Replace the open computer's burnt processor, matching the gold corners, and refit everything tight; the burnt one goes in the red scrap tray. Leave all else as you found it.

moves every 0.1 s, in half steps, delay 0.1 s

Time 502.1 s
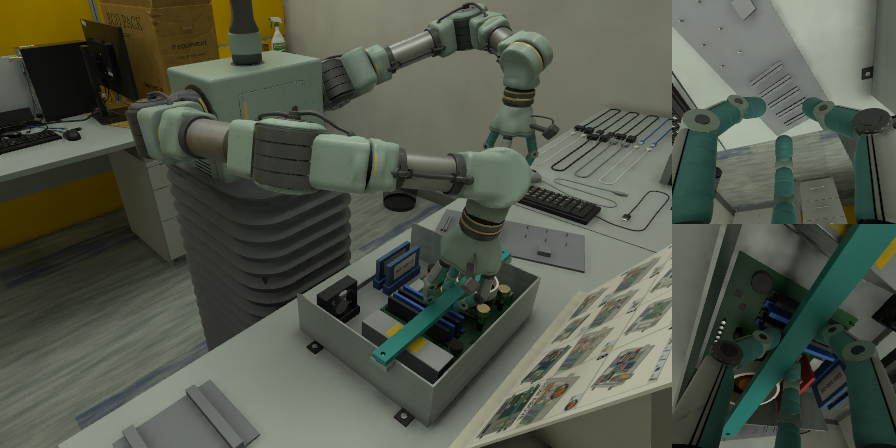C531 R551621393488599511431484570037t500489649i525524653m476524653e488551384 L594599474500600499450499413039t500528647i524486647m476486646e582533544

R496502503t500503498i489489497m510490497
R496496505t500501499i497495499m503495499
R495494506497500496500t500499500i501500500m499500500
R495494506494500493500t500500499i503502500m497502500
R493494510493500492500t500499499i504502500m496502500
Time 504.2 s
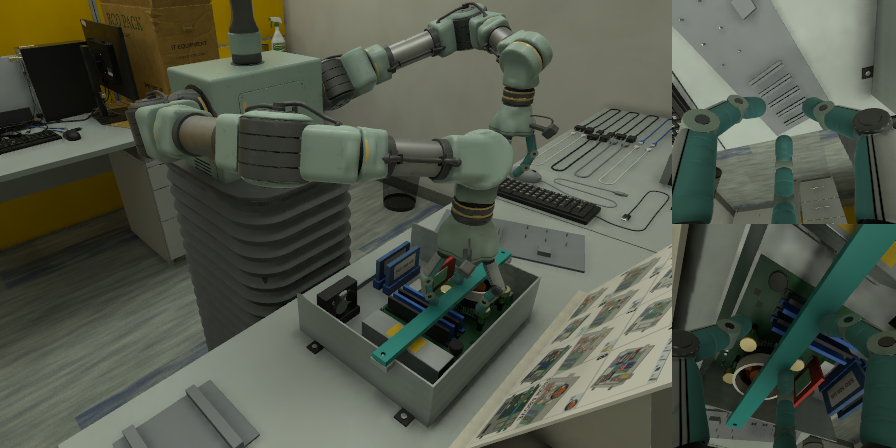C531 R553618393500600500430500571067t500459646i536522646m465523646e484548381 L594599474500600499450499413039t500528647i524486647m476486646e582533543

R500546496
Ri498496502m499496502
R499542493i497496503m499496503
R499532493m498496503
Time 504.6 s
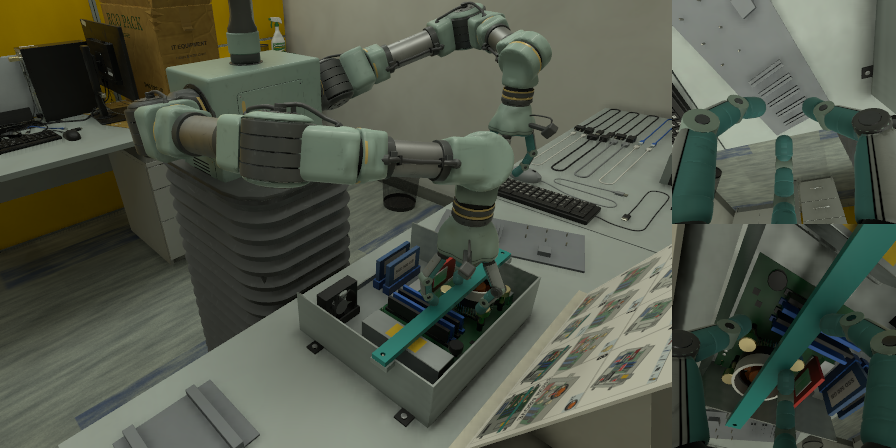C531 R553618393499600501430499571068t500459646i538522644m466522645e485549381 L594599474500600499450499413039t500528647i524486647m476486646e582533543

R499518493i496496504m498495504
R498504495
R498492495i496495503m497494503
R497492496
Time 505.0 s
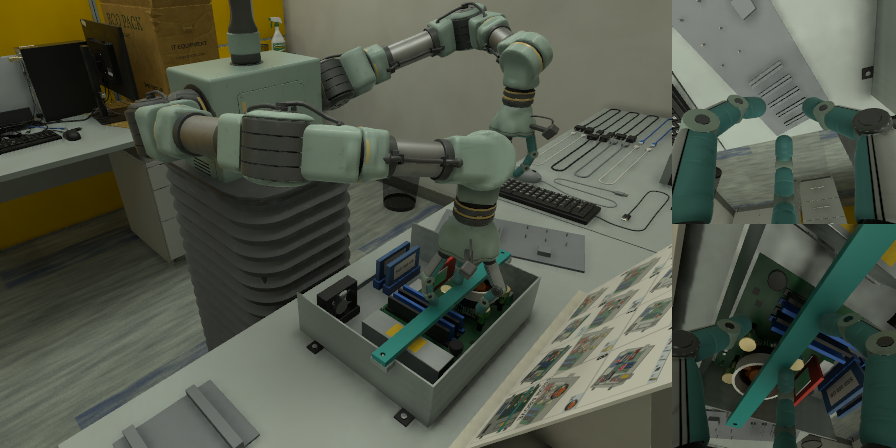C531 R553618393499600501430498571067t500459646i536522647m466522647e485548382 L594599474500600499450499413039t500528647i524486647m476486646e582533543

R497492496i497494500
R496494500
Ri501501498m500499499
Ri502503498m501502498
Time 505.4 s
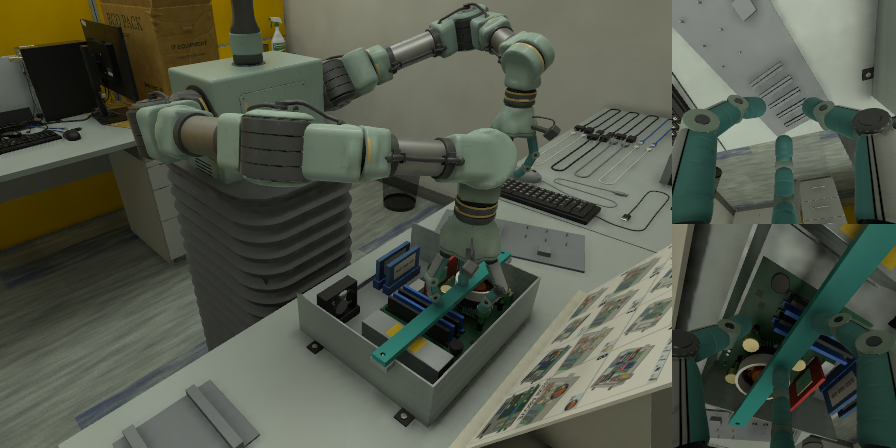C531 R553617392499600500430499571063t500459646i533517648m463517649e484547381 L595599474500600500450499413039t500528647i524486647m476486646e582533543

Rm502504498
R496494500i502503499
R494478499
R487460500i501501500
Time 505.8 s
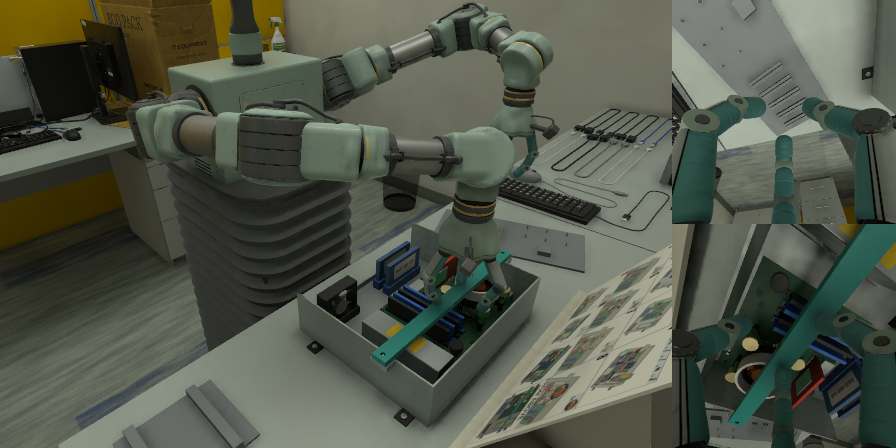C531 R553617392500600500430500571065t500459646i535520646m465520647e484547381 L595599474500600499450499413039t500528647i524486647m476486646e582533544

R460448496
R429448491
R399454485
R382464482
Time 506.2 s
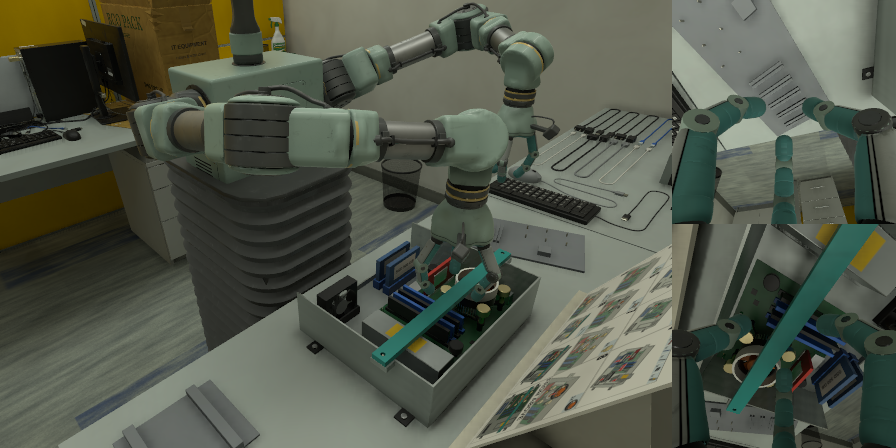C531 R550611392500600500430500571066t500459646i536521646m465520647e478541377 L595599474500600499450499413039t500528647i524486647m476486646e582533544

R373472482
R373474482
R373474484e392488453
R374474485e391492459
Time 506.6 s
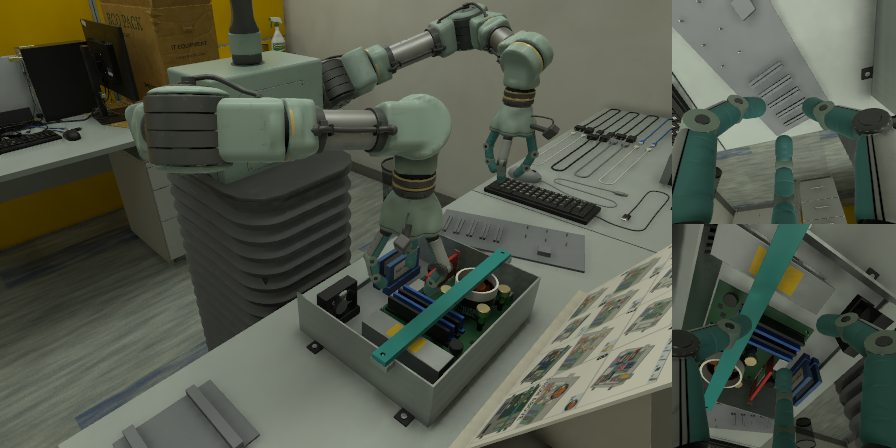C531 R527604388501600500430501571066t500459646i536521646m465520647e460536367 L594599474500600499450499413039t500528647i524486647m476486646e582533544

R373476484
R375474483
R380476483
R391478484
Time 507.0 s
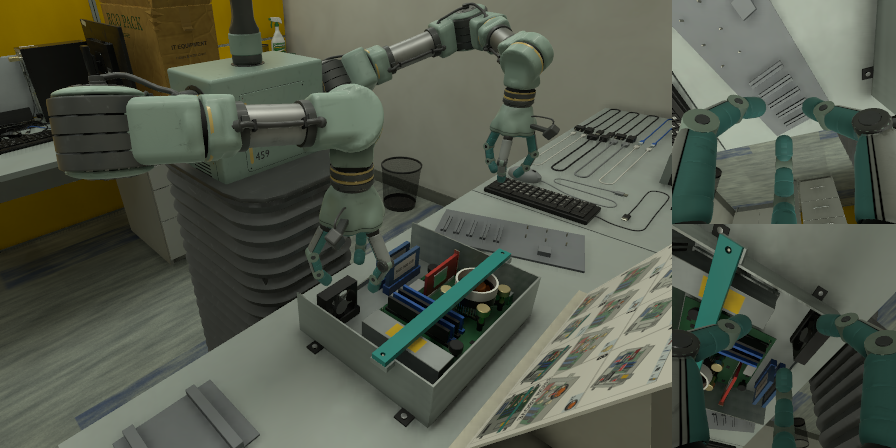C531 R508601386501600500430501571066t500459646i536521646m465520647e440534360 L595599474500600499450499413039t500528647i524486647m476486646e582533544

R412484489
R437486492
R464492496
R483494499
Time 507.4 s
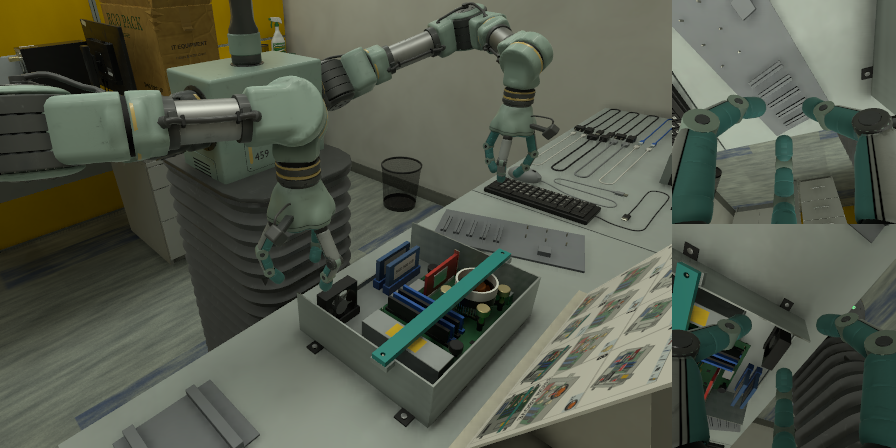C531 R490597383501600500430501571066t500459646i536521646m465520647e424534359 L594599474500600499450499413039t500528647i524486647m476486646e582533544

hold
hold
hold
hold
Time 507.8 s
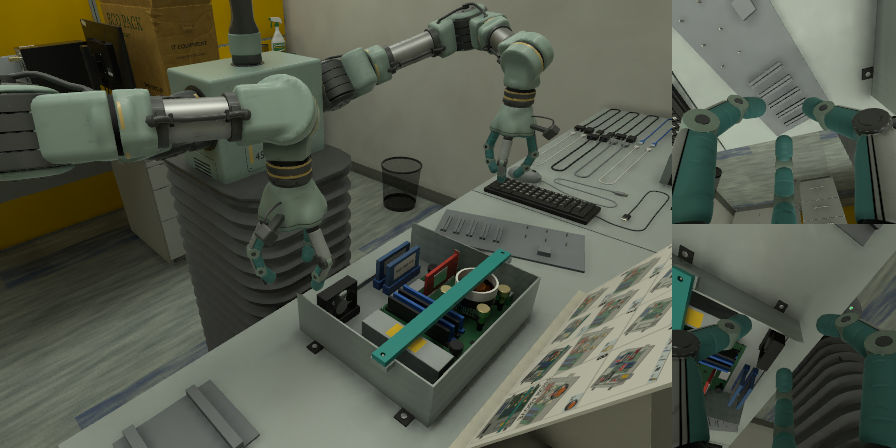C531 R488597383500600500430500571066t500459646i536521646m465520647e422534359 L595599474500600499450499413039t500528647i524486647m476486646e582533543

hold
hold
hold
hold
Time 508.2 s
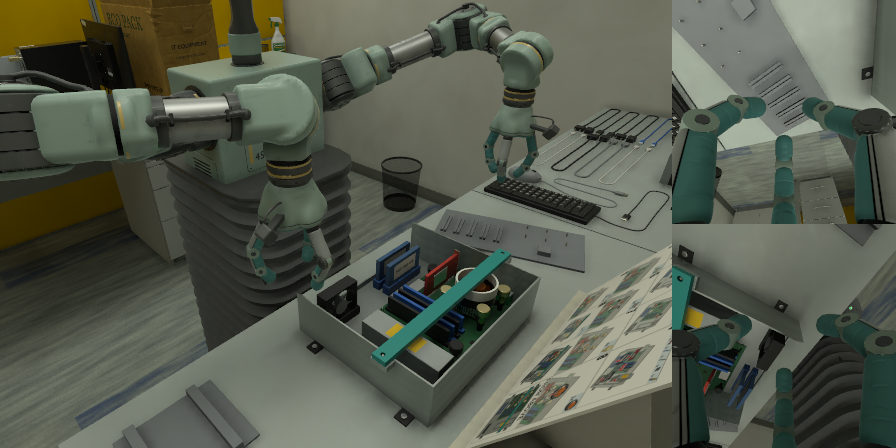C531 R488597383500600500430500571066t500459646i536521646m465520647e422534359 L594599474500600499450499413039t500528647i524486647m476486646e582533544

hold
hold
hold
hold
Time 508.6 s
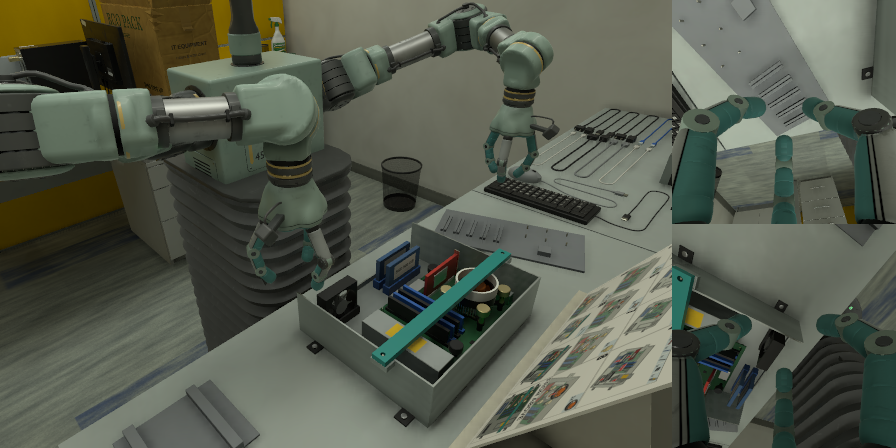C531 R488597383500600500430500571066t500459646i536521646m465520647e422534359 L594599474500600499450499413039t500528647i524486647m476486646e582533544

done
